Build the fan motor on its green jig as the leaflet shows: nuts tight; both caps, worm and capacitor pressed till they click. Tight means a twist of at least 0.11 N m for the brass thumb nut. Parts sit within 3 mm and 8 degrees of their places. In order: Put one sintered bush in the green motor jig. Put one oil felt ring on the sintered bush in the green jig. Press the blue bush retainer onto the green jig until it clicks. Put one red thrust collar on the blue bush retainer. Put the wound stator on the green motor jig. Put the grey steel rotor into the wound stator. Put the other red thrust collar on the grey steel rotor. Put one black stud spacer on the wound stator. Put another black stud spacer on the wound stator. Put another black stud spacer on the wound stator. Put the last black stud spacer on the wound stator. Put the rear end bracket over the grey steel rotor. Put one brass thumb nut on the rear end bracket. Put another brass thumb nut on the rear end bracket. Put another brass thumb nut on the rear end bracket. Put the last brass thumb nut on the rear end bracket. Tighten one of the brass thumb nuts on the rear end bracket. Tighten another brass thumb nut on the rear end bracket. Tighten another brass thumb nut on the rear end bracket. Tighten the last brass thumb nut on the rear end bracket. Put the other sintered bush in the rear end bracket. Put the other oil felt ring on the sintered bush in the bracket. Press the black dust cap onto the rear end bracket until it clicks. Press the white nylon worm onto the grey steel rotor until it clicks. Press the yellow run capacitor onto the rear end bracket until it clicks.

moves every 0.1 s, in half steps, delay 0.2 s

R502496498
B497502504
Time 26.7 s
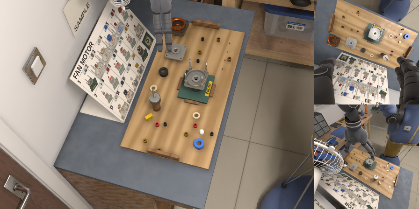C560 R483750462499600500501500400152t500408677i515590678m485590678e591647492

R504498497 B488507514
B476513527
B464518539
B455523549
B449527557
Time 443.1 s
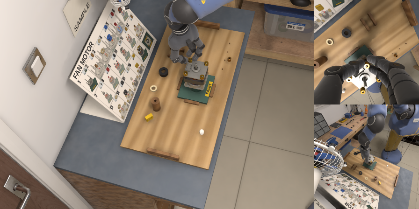C560 R502794460511599507585486552006t500484677i515509678m485516679e593650446

R504496499500504500500t500520491i500491496m500482493
R504498501500526500500t500520490i500494497m500480491e499540553
R507498503500550502500e504570595
R509500505500562500500t500518491i500495498m500480492
R509500503500566500500t500519491m500479492e498550557
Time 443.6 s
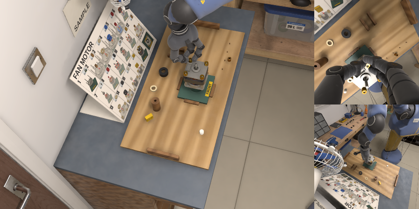C560 R502794460512599506590487541000t500488676i515500673m485516679e595657456

R508498499500566500500t500517492i500497499m500481493e498544547
R508498501500562500500t500520490i500495497m500479491e501542542
R508500501500538498500t500521490i500494497m500479491e496530523
Rm500479491
R506498499502504500500
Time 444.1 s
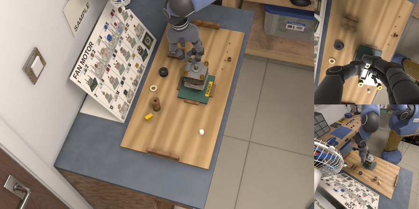C560 R503794461513599498598487487000t500488676i515499673m485516679e598666468

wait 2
Rt500516493i500496498m500484494
Rt500505498i500499499m500494498
Rt500499500i500501500m500501500
Rt500498500i500502500m500502500
R504500499t500498499i500503500m500503499
Rt500497500i500505501m500504500
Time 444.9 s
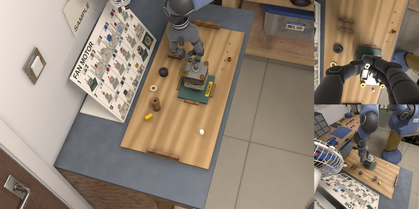C560 R503794461513599498598487483000t500486677i515500673m485517679e598666468

Rt500494500i500513503m500506500
Rt500494500i500514503m500506500
Rt500497500i500512503m500505500
Ri500508502
Rm500499500
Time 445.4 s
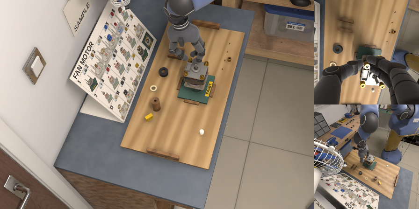C560 R503795461513599498598487483018t500479676i515515676m485523678e598666468

hold
Rm500498500
Rm500498500
Rm500498500
R504496497500492500500
R501494496500460500500
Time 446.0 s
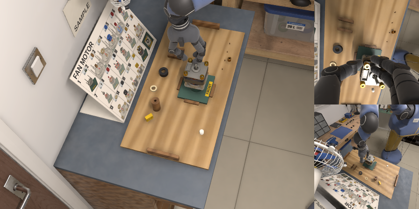C560 R503794461513599498598487483019t500479676i515519677m485521678e598666468

R497492496500424500500
R497492494500406500500m500499500
R499492492500410502500
R501496496500444502500e493488481
R502498500500480502500t500504500i500497500m500496500e493510509
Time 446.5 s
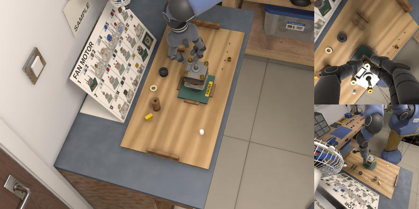C560 R502794460512599506589486544018t500479676i515519678m485520678e595657456

Rm500496500
R502498500500500500500t500504500i500496500m500495500
Rt500504500i500496500m500495500
Rt500504500i500496500m500501500
Rt500504500i500496500
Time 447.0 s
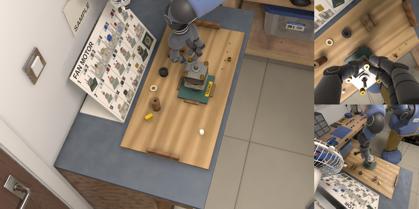C560 R502794460511599508584486552009t500484676i515514678m485516679e595657457

Rt500499500i500496500
Ri500496501
Ri500496501m500499500
Rt500504499i500499499m500497499
Rt500510497i500495497m500493498
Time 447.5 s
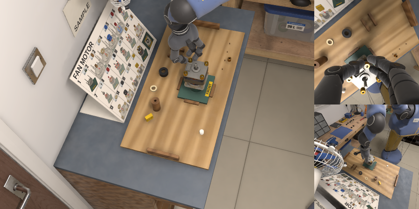C560 R502794460511599508584487552007t500484677i515509679m485517678e595657457

Rt500512496i500494497m500491497
R504498499500504500500i500495498
R506498501500526500500t500511495i500495498m500490496
R507500503500550500500t500513494i500495498m500488496
R507500503500564500500t500515493i500495497m500486495
R509500503500566500500t500517492i500494497m500484494
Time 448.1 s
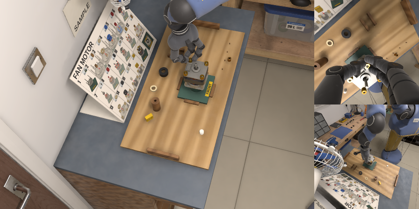C560 R502794460512599506590487541000t500487676i515502675m485516678e595659460

R509498503500566500500t500519490i500493496m500482492
R511498502500562500500t500520490i500493496m500481492
R509500503500540500500i500493497
R508498501t500515493i500495498m500485495
Rt500505498i500499499m500495498
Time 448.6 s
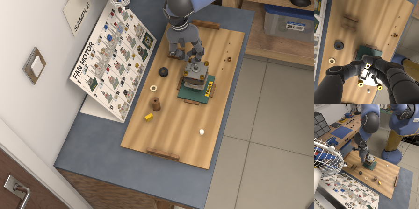C560 R503794461513599498598487487000t500488676i515500673m485516678e598667469

Rt500499500i500501500m500501500
Rt500498500i500503500m500502500
Rt500498499i500504500m500503500
Rt500497499i500505500m500504500
Rt500495500i500513503m500505500
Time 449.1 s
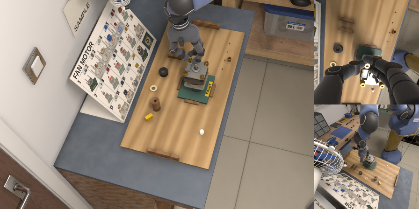C560 R503794461513599498598487484003t500484676i515501674m485518678e598667470

Rt500495500i500514503m500505500
Rt500497501i500512503m500504500
Ri500507502m500501500
Rm500497500
Ri500502501m500496500
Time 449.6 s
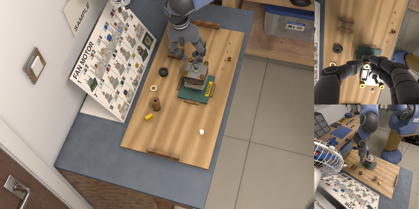C560 R503794461513599498598487484019t500479676i515517677m485524678e598667470

hold
Rm500498500
R502496498500480500500
R499492496500442500500m500499500
R497492494500412500500
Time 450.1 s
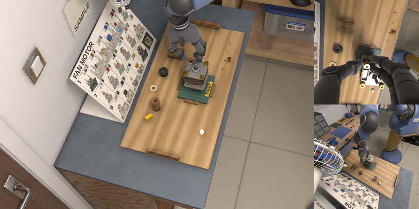C560 R503794461513599498598487485018t500479677i515519678m485520678e597666468

R497492492500404500500
R499494494500426502500
R502498498500462502500
Rt500505500i500495500m500495500
hold
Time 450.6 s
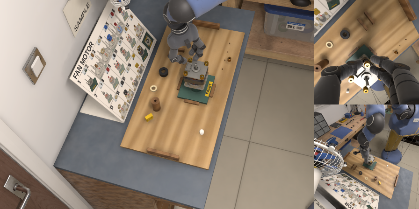C560 R502794460511599507585486551018t500479677i515519678m485519678e595657457

Rt500505500i500495500m500495500
Rt500505500i500495500m500501500
Rt500505500i500495500
Rt500500499i500495500
Ri500495500m500499500
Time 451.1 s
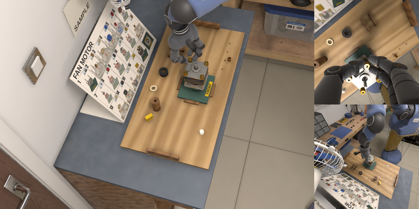C560 R502794460511599507584487552008t500485677i515513678m485517679e595657457

Rt500509496i500495497m500492497
Rt500518493i500490495m500486495
Rt500521491i500489494m500484494
R506496501500514500500t500516493i500494497m500486495
R509498503500540500500t500517492i500495497m500484493
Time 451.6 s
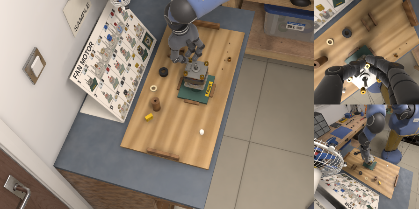C560 R502794460511599507584487552000t500488675i515502674m485517678e595657457

R509498503500558500500t500519491i500494497m500482493
R509498505500564500500t500520490i500493497m500482492
R509498503500566500500
R510498500500566500500t500520490
R510498500500552498500m500481492
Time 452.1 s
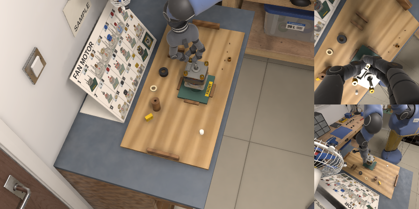C560 R502794461512599502598487513000t500489675i515500674m485517678e597664465

R508498501500528498500
Rt500511496i500497499m500490497
Rt500501500i500501500m500499500
Rt500499500i500502500m500501500
Rt500498499i500503500m500503500
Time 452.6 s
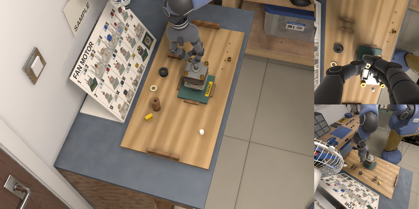C560 R503794461513599497598487484000t500487676i515500674m485517678e598667469

Rt500498499i500504500m500504500
Rt500495500i500511502m500506500
Rt500494500i500513503m500503500
Ri500512503m500499500
Rt500498500i500508502m500497500
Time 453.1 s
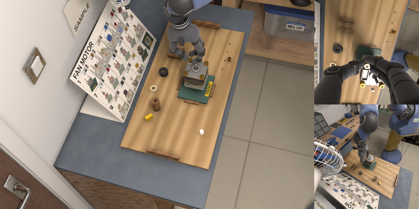C560 R503794461513599497598487484011t500482676i515508675m485522678e598667469

hold
Ri500503501
hold
hold
R502494498500460500500
R499492496500420500500
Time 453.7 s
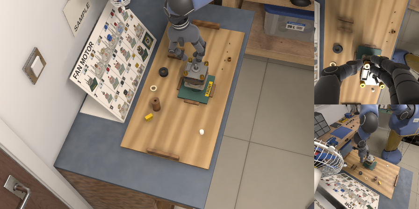C560 R503794461513599497598487484018t500479676i515519678m485520678e598667469

R497492492500404502500
R499494492500410502500
R501496496500442502500
R502498500t500503500i500496500m500496500
Rt500504500i500495500m500495500
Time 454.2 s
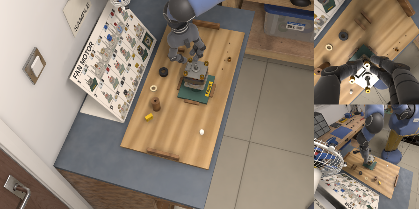C560 R502794460512599507586487549018t500479676i515519678m485520678e595657457

R502498500i500495500m500495500
R502496498500500500500t500504501i500495500m500499500
Rt500504501i500495500
Rt500505500i500495500
Rt500503499i500495500
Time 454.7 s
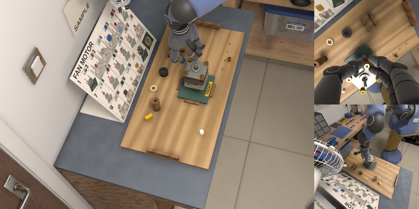C560 R502794460511599507584487552009t500483677i515513678m485517679e595657457

Rt500505498i500498499m500495498
Rt500513494i500492496m500488495
Rt500520490i500487493m500482493
R504496499500504500500t500520490m500482493
R506498501500526500500m500481492
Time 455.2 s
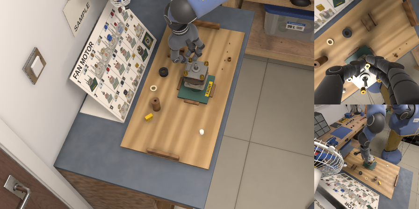C560 R502794460511599507584487552000t500488676i515502675m485517678e595657457

R509498503500552500500t500520490i500494497m500480492
R509498505500564500500
R509498505500566500500i500494497
R509498503500566500500
R508498501500562500500
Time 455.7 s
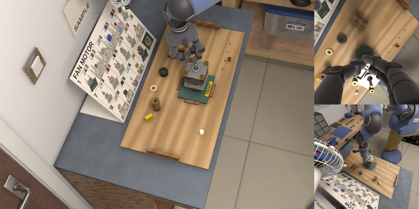C560 R502794461513599501598487513000t500488676i515500673m485516678e596663464

R508500499500538500500
R506498499502516500500t500515493i500496498m500485494
R506498497502504498500t500505498i500498499m500495498
Rt500499500i500501500m500501500
Rt500498500i500502500m500502500
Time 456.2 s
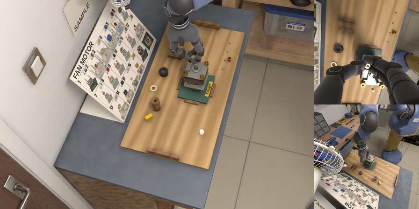C560 R503794461513599498598487484000t500487676i515500673m485517678e598667469

Rt500497500i500504500m500503500
Rt500497500i500505500m500504500
R504498499t500495500i500513503
Rt500494500i500514504
Rt500497500i500512503m500502500
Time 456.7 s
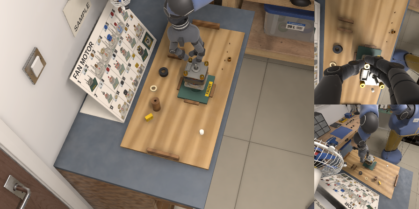C560 R503794461513599498598486484009t500482676i515507674m485521678e597667469

Ri500507502
hold
Ri500502501
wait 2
R500494498500460502500
R497492496500420502500m500499500
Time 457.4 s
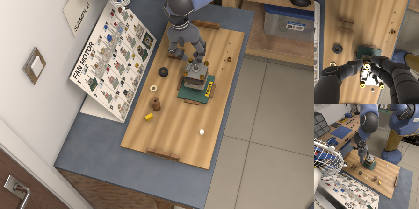C560 R503794461513599498598486484019t500479676i515519678m485522678e597667469

R499490492500404500500
R499494492500410500500m500497500
R499496496500442500500m500498500
R502500500t500503500i500496500m500496500
Rt500504500i500495500m500495500
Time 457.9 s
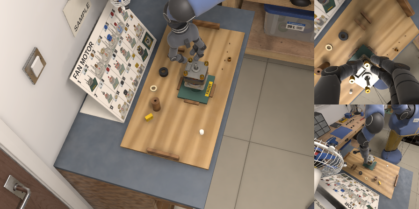C560 R502794460512599507586486549018t500479676i515519678m485520678e594657457

Rt500504500i500495500m500495500
Rt500504500i500495500m500495500
R504494497t500504501i500495500m500500499
Rt500504500i500495500m500500499
Rt500499500i500495500
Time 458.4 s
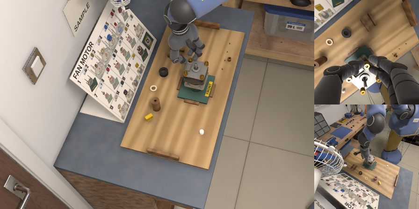C560 R502794460512599507585486552009t500484676i515513678m485517679e595657457

Rt500505498i500497499m500495499
Rt500514494i500492496m500488496
Rt500522490i500487493m500482494
R504498499500504500500t500517492i500492496m500486495
R506498501500526500500t500516492i500495498m500485494
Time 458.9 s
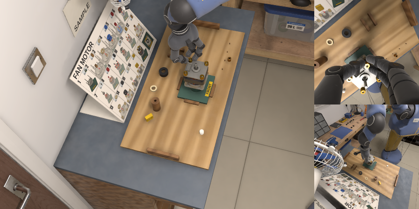C560 R502794460511599507585486552000t500487676i515502675m485516678e595657457

R507500503500550500500t500518491i500496498m500482493
R509500505500562500500t500520490i500494497m500481492
R509498505500566500500
R509498505500566500500t500521490i500493497m500480492
R511498502500562500500
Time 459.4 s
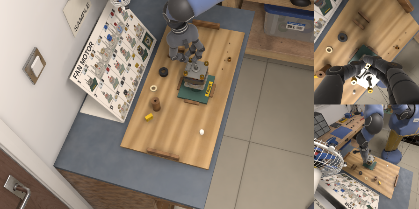C560 R502794460513599502598487513000t500488676i515500674m485516678e596663464

R508498499500540500500t500520490
Rt500515493i500495498m500484494
R506498497t500505498i500499499m500494498
Rt500499500i500501500m500501500
Rt500498500i500502500m500502500
